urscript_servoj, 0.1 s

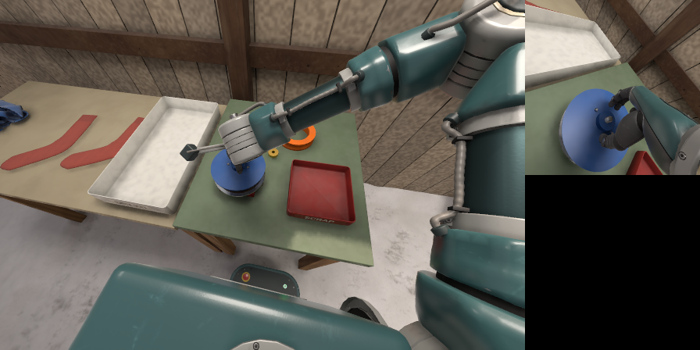R joints 114 6 -115 120 58 -59 101, 410 152 958, 0 1 -100, 89 45 1, 57, tips 15 10 124, 24 81 125, 7 84 126, -10 40 66, -21 39 60. Torso joints 677. Base. Camera 120 13 1383, 51 11 -85, 20 -98 0
servoj([1.9937, 0.1124, -2.0028, 2.0948, 1.0200, -1.0377, 1.7623])
rq_move(103)
set_thumb([0.015, 0.010, 0.124])
set_index([0.024, 0.081, 0.125])
set_middle([0.007, 0.084, 0.126])
set_ring([-0.010, 0.040, 0.066])
set_little([-0.021, 0.039, 0.060])
set_torso([0.677])
set_base([0.000, 0.000, 0.0000])

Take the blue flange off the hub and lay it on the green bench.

servoj([1.9629, 0.1041, -2.0196, 2.0950, 0.9762, -1.0445, 1.7857])
rq_move(159)
set_thumb([0.015, 0.021, 0.124])
set_index([0.023, 0.069, 0.125])
set_middle([0.007, 0.072, 0.126])
set_base([0.000, 0.000, -0.0001])
